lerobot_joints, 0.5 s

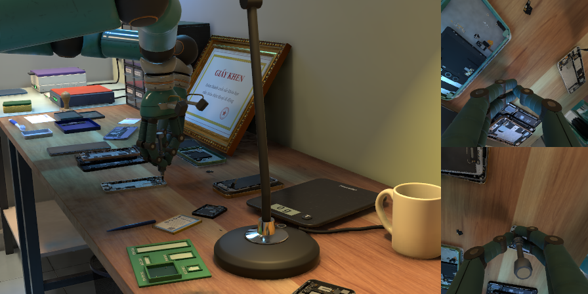R joints 120 57 -98 104 97 -70 -126, 499 -113 60, 1 0 -100, -96 -28 -1, 3, tips 0 -9 145, 12 9 146, -12 13 145. L joints 105 34 -73 58 -78 91 -91, 563 42 38, -28 -12 -95, -70 -65 29, 0, tips 0 6 145, 12 -4 146, -12 -3 146. Torso joints 381. Base. Camera 71 -1256 391, 43 87 -25, 90 -45 -2
{"right_j1.pos": 120.4, "right_j2.pos": 56.6, "right_j3.pos": -97.7, "right_j4.pos": 103.7, "right_j5.pos": 97.4, "right_j6.pos": -69.9, "right_j7.pos": -125.6, "right_grip.pos": 2, "right_thumb_x.pos": 0.0, "right_thumb_y.pos": -9.2, "right_thumb_z.pos": 144.7, "right_index_x.pos": 11.5, "right_index_y.pos": 8.8, "right_index_z.pos": 145.6, "right_middle_x.pos": -11.5, "right_middle_y.pos": 12.9, "right_middle_z.pos": 145.2, "left_j1.pos": 105.4, "left_j2.pos": 33.5, "left_j3.pos": -73.3, "left_j4.pos": 58.4, "left_j5.pos": -78.4, "left_j6.pos": 90.8, "left_j7.pos": -91.0, "left_grip.pos": 0, "left_thumb_x.pos": 0.0, "left_thumb_y.pos": 5.7, "left_thumb_z.pos": 145.1, "left_index_x.pos": 11.5, "left_index_y.pos": -3.9, "left_index_z.pos": 146.2, "left_middle_x.pos": -11.5, "left_middle_y.pos": -3.2, "left_middle_z.pos": 146.3, "t1.pos": 381.5, "forward.pos": 0.0, "left.pos": 0.0, "turn_left.pos": 0.0}

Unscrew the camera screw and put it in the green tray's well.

{"right_j1.pos": 119.7, "right_j2.pos": 56.4, "right_j3.pos": -96.3, "right_j4.pos": 103.4, "right_j5.pos": 96.8, "right_j6.pos": -70.9, "right_j7.pos": -154.9, "right_grip.pos": 0, "right_thumb_x.pos": 0.0, "right_thumb_y.pos": 9.6, "right_thumb_z.pos": 134.8, "right_index_x.pos": 11.5, "right_index_y.pos": -1.2, "right_index_z.pos": 141.6, "right_middle_x.pos": -11.5, "right_middle_y.pos": -8.8, "right_middle_z.pos": 134.5, "left_j1.pos": 105.7, "left_j2.pos": 33.7, "left_j3.pos": -73.3, "left_j4.pos": 58.7, "left_j5.pos": -78.4, "left_j6.pos": 91.0, "left_j7.pos": -90.8, "left_grip.pos": 0, "left_thumb_x.pos": 0.0, "left_thumb_y.pos": 3.9, "left_thumb_z.pos": 144.4, "left_index_x.pos": 11.5, "left_index_y.pos": -2.4, "left_index_z.pos": 145.4, "left_middle_x.pos": -11.5, "left_middle_y.pos": -1.6, "left_middle_z.pos": 145.9, "t1.pos": 379.6, "forward.pos": 0.0, "left.pos": 0.0, "turn_left.pos": 0.0}
